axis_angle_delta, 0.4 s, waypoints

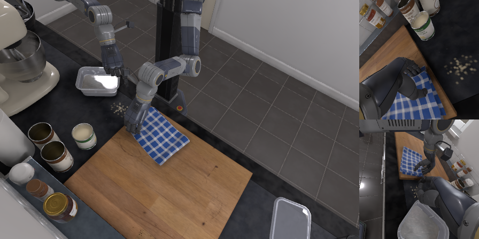R 457 137 1023, -5 7 -100, 58 82 3, 0, tips 33 78 95, 28 110 121, 5 40 64, -10 38 59, -22 37 54. L 555 307 956, -21 0 -98, -98 0 21, 52, tips 15 -14 124, 21 -80 126, 4 -81 125, -12 -81 122, -28 -83 109. Camera 918 659 1754, -50 -23 -83, -57 81 12

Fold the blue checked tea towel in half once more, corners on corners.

right position: 0.0 7.4 -4.2; rotation: -0.14 -0.55 0.82 6.8; thumb: 0.1 0.0 0.0; index: 0.0 -0.1 0.0; middle: 0.0 0.0 0.0; ring: 0.0 0.0 0.0; little: 0.0 0.0 0.0
left position: 0.0 0.0 0.0; rotation: 0.66 -0.75 -0.07 0.3; gripper: 5.2; thumb: 0.0 0.1 0.0; index: 0.0 0.0 0.0; middle: 0.0 0.0 0.0; ring: 0.0 0.0 0.0; little: 0.0 0.1 0.1
